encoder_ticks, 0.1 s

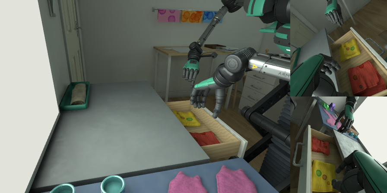R joints 43 108 -86 120 -8 29 57, 291 -334 791, 14 20 -97, 51 83 24, 7, tips 15 31 124, 15 63 125, 7 44 75, -10 40 66, -21 39 59. L joints 57 35 -72 110 70 -59 -20, 382 -39 811, -1 0 -100, -7 100 0, 60, tips 15 -10 124, 21 -84 125, 4 -84 125, -12 -85 122, -28 -87 109. Torso joints 237. Base. Camera 731 447 1089, -22 -89 -39, -97 23 2
2542,3277,1074,3419,1954,2375,2694,7,15,31,124,15,63,125,7,44,75,-10,40,66,-21,39,59,2702,2445,1228,3303,2842,1377,1819,60,15,-10,124,21,-84,125,4,-84,125,-12,-85,122,-28,-87,109,237,0,0,2048

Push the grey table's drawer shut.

2652,3295,906,3436,2128,2367,2500,2,15,34,124,16,59,125,6,44,75,-10,40,66,-21,39,59,2702,2445,1228,3303,2842,1377,1820,60,15,-9,124,21,-84,125,4,-84,125,-12,-85,122,-28,-87,109,237,0,0,2048
